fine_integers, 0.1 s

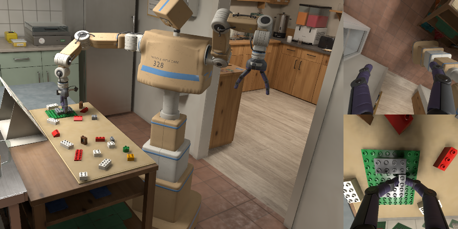R 326 -558 39, 2 3 -100, 59 81 3, 8, tips 0 -10 145, 0 15 146. L 300 499 384, 0 0 -100, 0 -100 0, 126, tips 0 75 146, 0 -74 147. Base. Camera 1815 643 831, -87 -30 -38, -36 93 9
32609,-55753,3921,9688,29797,507,843,0,-1014,14470,0,1489,14565,29997,49944,38352,-31410,6,24,12610,0,7453,14603,0,-7407,14654,0,0,0

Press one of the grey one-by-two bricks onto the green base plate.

32590,-55815,3934,9686,29792,514,0,0,1819,12736,0,-2796,11577,29992,49916,38369,-31420,5,23,12610,0,7453,14603,0,-7407,14654,1,1,2
